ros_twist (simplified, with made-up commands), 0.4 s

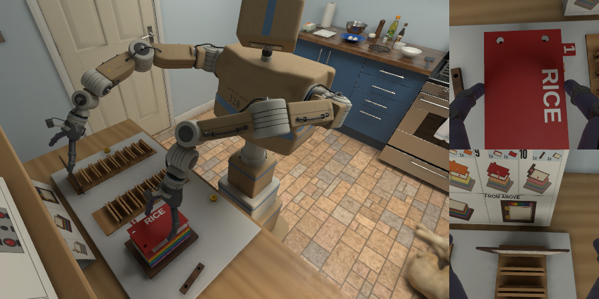R 698 -369 166, 66 0 -75, -1 -100 0, 126, tips 0 -92 134, 0 91 135. L 588 82 130, 48 0 -88, 0 -100 0, 98, tips 0 58 146, 0 -56 147. Base. Camera 743 478 786, -55 -50 -67, -70 72 4

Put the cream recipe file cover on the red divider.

right_twist: {linear: {x: 0.000, y: 0.001, z: -0.025}, angular: {x: 0.00, y: 0.00, z: 0.00}}
right_gripper: {position: 0.126}
right_thumb: {thumb_x: 0.000, thumb_y: 0.000, thumb_z: 0.000}
right_index: {index_x: 0.000, index_y: 0.000, index_z: 0.000}
left_twist: {linear: {x: -0.001, y: -0.001, z: -0.008}, angular: {x: 0.00, y: 0.00, z: 0.00}}
left_gripper: {position: 0.083}
left_thumb: {thumb_x: 0.000, thumb_y: 0.000, thumb_z: 0.000}
left_index: {index_x: 0.000, index_y: 0.000, index_z: 0.000}
cmd_vel: {linear: {x: 0.000, y: 0.000}, angular: {z: 0.000}}
